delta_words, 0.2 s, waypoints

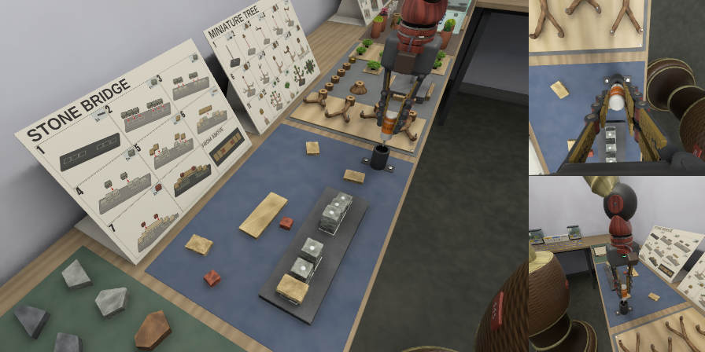R 265 411 592, -1 100 0, 86 0 -51, 24. Base. Camera 545, -3 70 72, 100 4 0

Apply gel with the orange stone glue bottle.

R left 1 down 25 near 2 tipaway 0 close 3 B500500500
